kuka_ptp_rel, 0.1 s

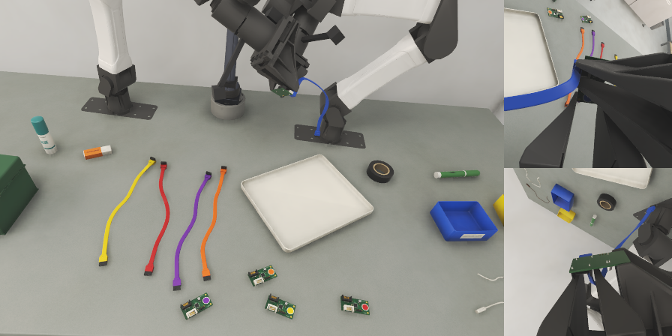R joints 66 5 91 28 69 -59, 232 153 241, -2 85 -53, -70 -39 -59, 13. L joints 92 -40 132 60 140 -83, 213 131 221, 75 -32 -58, 5 -84 53, 24. Camera 793 104 570, -70 -1 -71, -10 99 9

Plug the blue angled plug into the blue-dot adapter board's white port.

R: PTP_REL {A1 -0.02, A2 -0.11, A3 0.00, A4 -0.06, A5 -0.04, A6 -0.05}
R: GRIP(8.0)
L: PTP_REL {A1 0.00, A2 -0.36, A3 0.00, A4 -0.22, A5 -0.03, A6 -0.32}
L: GRIP(19.0)
